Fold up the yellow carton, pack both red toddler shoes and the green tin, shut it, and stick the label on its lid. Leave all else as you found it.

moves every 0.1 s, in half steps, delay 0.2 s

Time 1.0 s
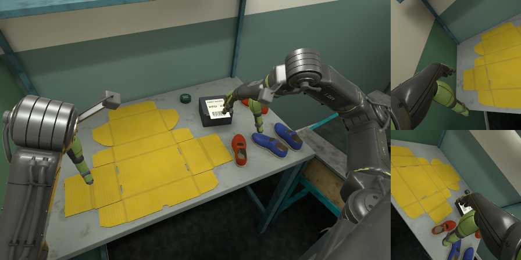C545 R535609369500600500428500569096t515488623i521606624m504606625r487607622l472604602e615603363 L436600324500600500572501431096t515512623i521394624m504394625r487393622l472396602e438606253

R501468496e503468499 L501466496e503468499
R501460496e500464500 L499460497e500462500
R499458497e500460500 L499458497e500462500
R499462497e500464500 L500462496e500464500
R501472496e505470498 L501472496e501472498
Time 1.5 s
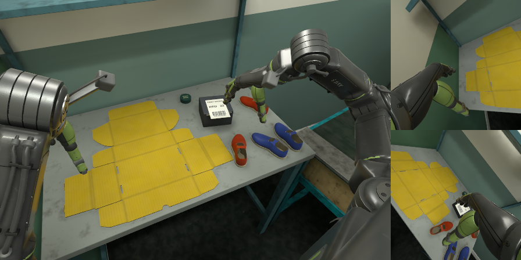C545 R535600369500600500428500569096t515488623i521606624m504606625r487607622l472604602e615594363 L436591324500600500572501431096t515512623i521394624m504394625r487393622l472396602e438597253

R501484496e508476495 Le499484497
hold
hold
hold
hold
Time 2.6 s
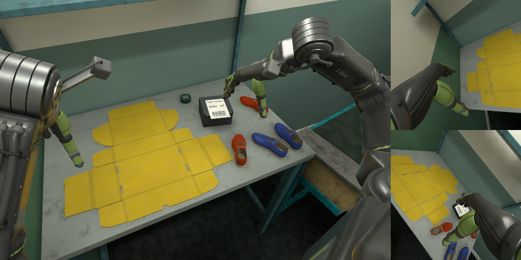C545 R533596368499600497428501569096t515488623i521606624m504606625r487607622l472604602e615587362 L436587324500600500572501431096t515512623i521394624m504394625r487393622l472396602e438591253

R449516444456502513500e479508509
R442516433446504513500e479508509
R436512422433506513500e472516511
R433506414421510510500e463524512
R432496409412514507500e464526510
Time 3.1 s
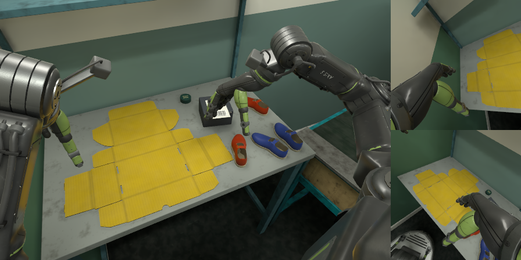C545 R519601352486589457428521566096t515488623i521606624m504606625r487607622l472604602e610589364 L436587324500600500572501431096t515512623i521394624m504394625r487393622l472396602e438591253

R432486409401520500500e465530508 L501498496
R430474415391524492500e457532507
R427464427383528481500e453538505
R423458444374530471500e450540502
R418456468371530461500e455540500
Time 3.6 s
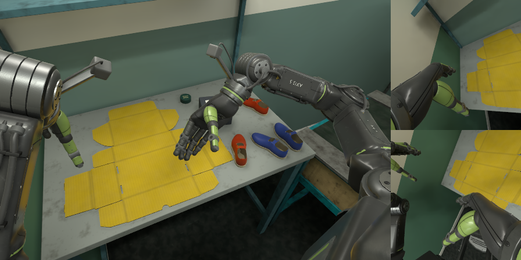C545 R499595327471521407438570535096t515488623i521606624m504606625r487607622l472604602e600597367 L436587324500600500572501431096t515512623i521394624m504394625r487393622l472396602e438591253

R415456493368532453500e456540496
R416456519368532449500e465536495
R422458541375532452500e472524496
R433460558382532455500e477512498
R444464566389530459500
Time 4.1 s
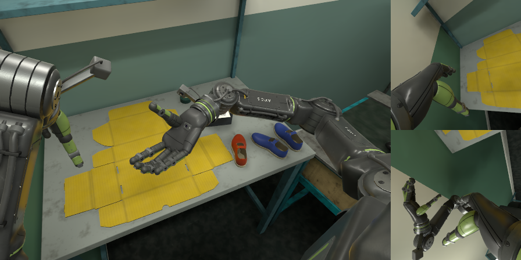C545 R475581327436440452468577446096t515488623i521606624m504606625r487607622l472604602e588607367 L436587324500600500572501431096t515512623i521394624m504394625r487393622l472396602e438591253

R456476571395528461500
R464494572397526462500
R470512566398524465500
R477526560399524467500
R482538551403522469500
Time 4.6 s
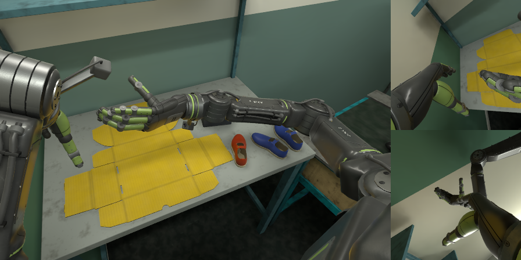C545 R460577350414462533462505407096t515488623i521606624m504606625r487607622l472604602e583608367 L436587324500600500572501431096t515512623i521394624m504394625r487393622l472396602e438591253

R490548541406522470500e491496501
R496554533413522471500
R502554522420522473500
R508558514426522476500e489498500
R510556506434522477500e493496502
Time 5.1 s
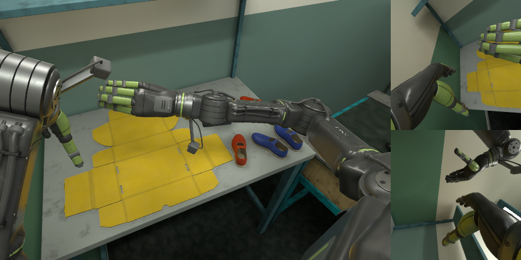C545 R457593364423529556438447442096t515488623i521606624m504606625r487607622l472604602e581608367 L436587324500600500572501431096t515512623i521394624m504394625r487393622l472396602e438591253

R513550501444522478500e491498501
R515542495451520481500e489496500
R515536495459516484500
R513530494467514485500
R511524494476512489500
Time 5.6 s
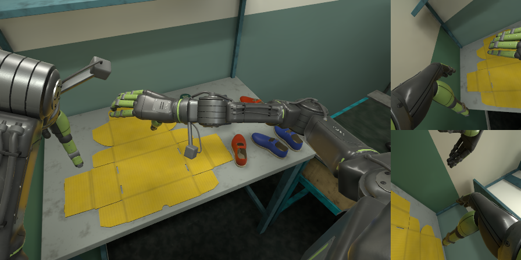C545 R461609365443571541420441491096t515488623i521606624m504606625r487607622l472604602e579608367 L436587324500600500572501431096t515512623i521394624m504394625r487393622l472396602e438591253

R508514495483508494500
R506506496491504496500
R503502497e497492501
hold
R501496498500500500500
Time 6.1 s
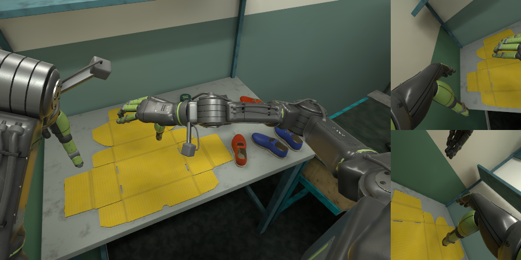C545 R464615363451581531416447507096t515488623i521606624m504606625r487607622l472604602e578608367 L436587324500600500572501431096t515512623i521394624m504394625r487393622l472396602e438591253

hold
hold
B498499492
B494498476
B490497459
B487496446
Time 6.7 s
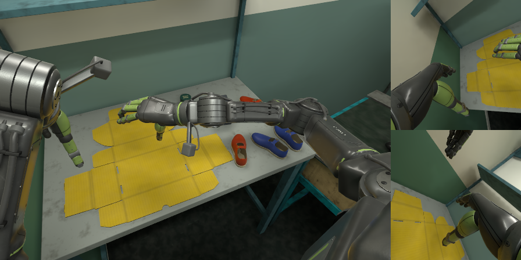C545 R465615364452582532416447508096t515488623i521606624m504606625r487607622l472604602e580607367 L437587324500600500572500431096t515512623i521394624m504394625r487393622l472396602e439591254

B485495438
B484495436
B485495438
B487496447
B491497460
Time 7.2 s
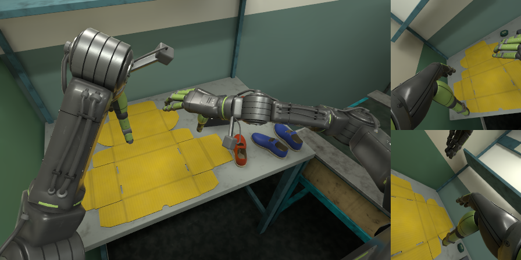C545 R498614375459581541419447525096t515488623i521606624m504606625r487607622l472604602e611607355 L462586342500600500556501417096t515512623i521394624m504394625r487393622l472396602e449591273

R494500498 B494498476
hold
hold
hold
hold
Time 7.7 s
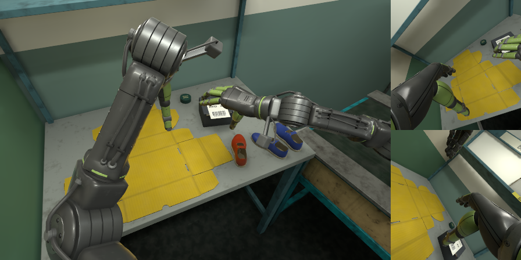C545 R520615379464581546423447535096t515488623i521606624m504606625r487607622l472604602e628607344 L480586351500600500545501411096t515512623i521394624m504394625r487393622l472396602e458591283

hold
hold
hold
hold
R478528502t500503501i500497501m500496500r500497500l500498501 L493520506502514507500e482504485
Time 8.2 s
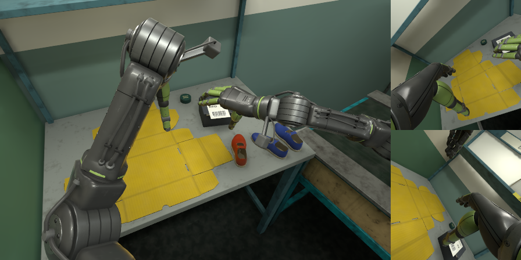C545 R519615379464581546423447535096t515488623i521606624m504606625r487607622l472604602e628607344 L479586350500600501545501411096t515512623i521394624m504394625r487393622l472396602e458591283

R457558505t500512501i500488501m500488500r500488500l500491505 L486542514501528513500e467506470
R448570506m500488500r500488500 L480552518501532513500e462508464
R448566508t500513500i500488500m500488500r500489500 L482552519504532512500
R450568507500502500500t500503500i500499500m500499500l501495502 L485550516503532514500
R455564506t500518501i500491501m500494500r500494500l501494502 L485550516502532516500
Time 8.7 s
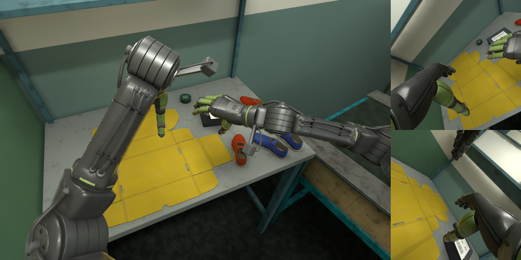C545 R512625380464582546423447535083t515498625i521595626m504596625r488597622l472598606e622613344 L477594354492600502530504405096t515512623i521394624m504394625r487393622l472396602e452592278

R473536503t500507500i500498500m500499500 L485550518503532514500
R492510499t501522499i500489500m500493500 L485550518503532514500
Rt500495499i500500499m500497500 L485550518503532514500e497538486
Rl499503499 L485550518501532513500e499536487
L485550518501530513500e495524485
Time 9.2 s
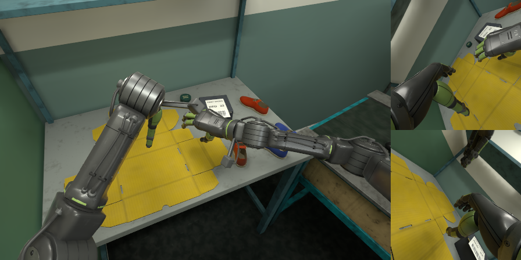C545 R503638382465582546423447536059t515514625i521587626m504590625r488589622l474587610e613621342 L472608359480598509499508400096t515512623i521394624m504394625r487393622l472396602e449600273

L483550517502530516500
L485552516502532516500
L485550516503532514500
L483550517503532514500
L483550517503532514500
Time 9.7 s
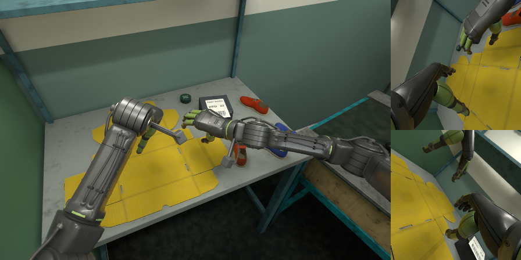C545 R503638382465582546423447536065t515507624i521587625m504587625r488588622l473586610e613621342 L467623365470594517468507406096t515512623i521394624m504394625r487393622l472396602e448607269

L485550518503532514500
L485548516501530513500
L493526508501518509500
hold
L501498498
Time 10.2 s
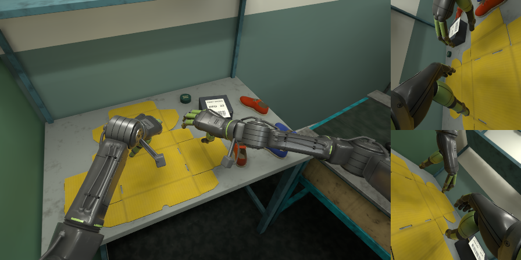C545 R503638382465582546423447536065t515507624i521587625m504587625r488588622l473586610e613621342 L462637371465589529441503419096t515512623i521394624m504394625r487393622l472396602e448612267

hold
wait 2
R503496499 L503496497
L503494497
hold
hold
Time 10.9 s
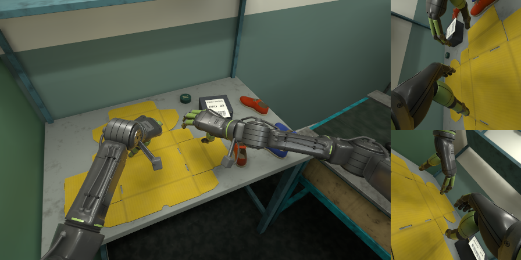C545 R503638382465582546423447536065t515507624i521587625m504587625r488588622l473586610e613621342 L462638371464588530439502421096t515512623i521394624m504394625r487393622l472396602e448612267

hold
L501498498500502500500e507510503
Le519528507
Le530542512
Le535544514
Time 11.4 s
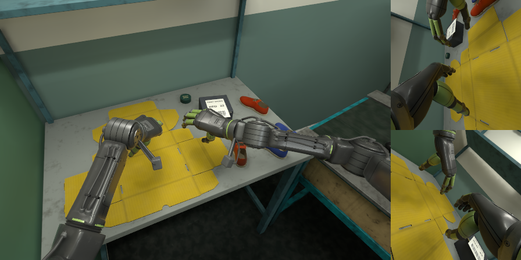C545 R503638382465582546423447536065t515507624i521587625m504587625r488588622l473586610e613621342 L462638371464588530438502421096t515512623i521394624m504394625r487393622l472396602e449613267

R501496498 Le537540514
Le541538516
Le545536517
Le549534519
Le550528519
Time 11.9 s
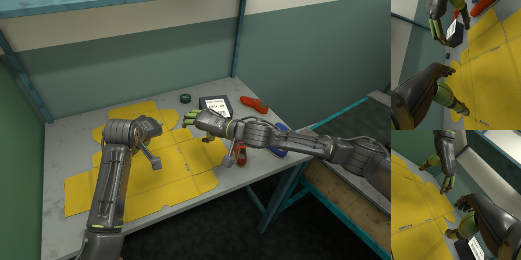C545 R503638382465582546423447536065t515507624i521587625m504587625r488588622l473586610e613621342 L462638371465588531438503421096t515512623i521394624m504394625r487393622l472396602e458624270

L503498497e547522518
Le528512511
hold
hold
hold
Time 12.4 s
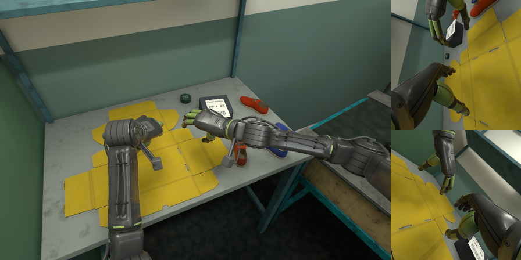C545 R503638382465582546423447536065t515507624i521587625m504587625r488588622l473586610e613621342 L462638371465588530438502421096t515512623i521394624m504394625r487393622l472396602e469631274

Re496512494
Re489532485
Re485544477
Re480546473
R501496498e477548470
Re476546467
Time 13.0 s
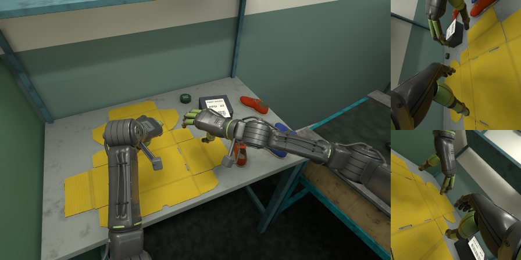C545 R503638382465582546423447536065t515507624i521587625m504587625r488588622l473586610e611627339 L462638371464588530438502421096t515512623i521394624m504394625r487393622l472396602e469631274

Re477538472
R500498500
hold
hold
hold
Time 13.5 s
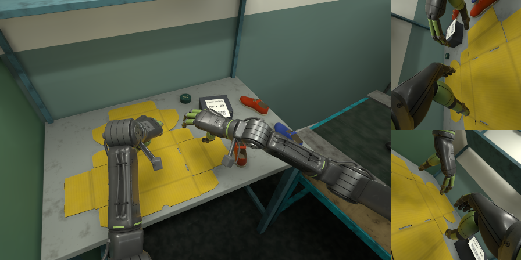C545 R503638382465582545423447536065t515507624i521587625m504587625r488588622l473586610e606637332 L462638371464588530438502421096t515512623i521394624m504394625r487393622l472396602e469631274

R501524496 L499530497e491506486
R500552496 L499562497e479512472
R499564497 L497574497e479516471
R499560497 L497570497e494520476
R501550498 L499558497
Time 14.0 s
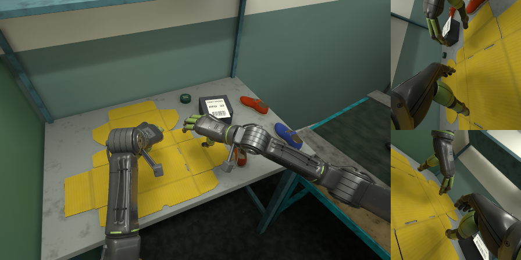C545 R503645382465582546423447535065t515507624i521587625m504587625r488588622l473586610e607639330 L462647371464588530439502421096t515512623i521394624m504394625r487393622l472396602e467632271

R501540498 L501548496
R501532498 L503534499
R500526496 L501528496
R498516482 L496514483
R494516466500502500500t502497500 L491510467500502500500
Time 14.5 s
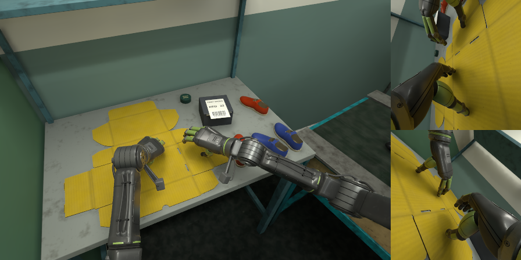C545 R503657382465582546423447535064t514508624i521587625m504587625r488588622l473586610e608644326 L462661371464588530438502421096t515512623i521394624m504394625r487393622l472396602e467637267

R490512449t504494501 L488508453498504499500
R491510434t506492501 L488506442498506499500t503501500i502501501
R496508428t507490501 L493506435498506499500t504502500
R503508426t508488500 L500506434498506499500t505502500i503502501
R511510432t509487500 L509506439498506499500
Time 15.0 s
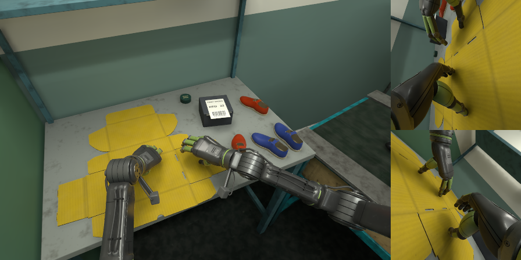C545 R501658370465581547423447535059t511513624i521587625m504587625r488588622l473586610e607649320 L460661361465588533436503423096t512511623i519394624m504394625r487393622l472396602e464641259

R518510436t509486500 L516506442496508500500t506501500i503501500
R524510443t509485500 L522506448496506500500
R525508452t508484500 L525504458498504499500i503500500
R519498469t508483499 L517494472t505501500i503499500
R508486484t507483499 L506478490496502500500
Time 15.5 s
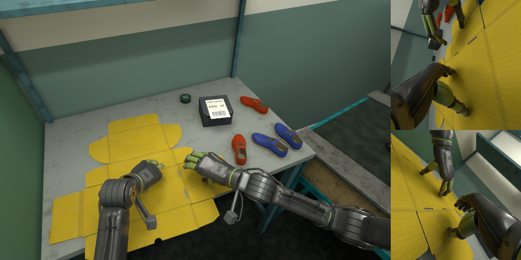C545 R504657353465581547423446535061t515512625i521587625m504587625r488588622l473587610e610656310 L463661347467588535432503427096t515513623i520396625m504394625r487393622l472396602e460645246

R501476470496502505500 L495458502494500500500t503500500i502498499
R497470441494502510500t501491499e490514470 L489448506488498498500t498499500i499498499
R493478414493502512500t496505500e487524446 L478458513477496498500t496499500
R490490398492504514500t494510501e486530424 L471472521469496497500i498497499
R491496391492506516500t495511500e494524431 L465482525465496497500
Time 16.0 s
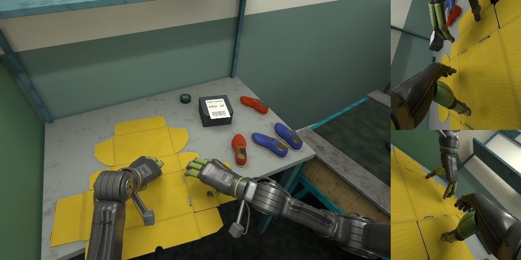C545 R505652342462581544426444538078t521494624i521587625m504587625r488588622l473587610e610658305 L462653345468590528432499427096t518513623i523397625m504394625r487393622l472396602e458642248

R492498394492504516500e497520430 L465486525465494497500
R491500396492504516500e495520414 L465486525467494496500
R493502403492504514500t499501500 L465486523467496496500
R494518433496502509500 L466486521467496496500
R496538471498500506500 L469490520469496497500
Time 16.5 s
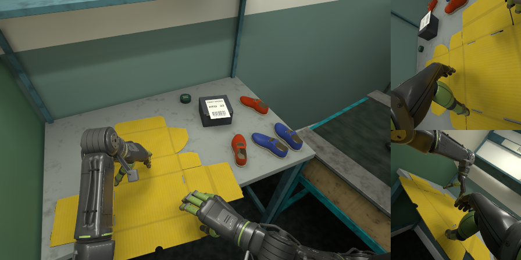C545 R501652313452578540437437545066t516506624i521587625m504587625r488588622l473587610e607665284 L452649351471596496435477428096t515512623i521394624m504394625r487393622l472396602e457626267

R499556491 L476502518475496499500
R500564500 L484518513483496500500
R502550501 L490520505489498500500
R503522499
L501500498
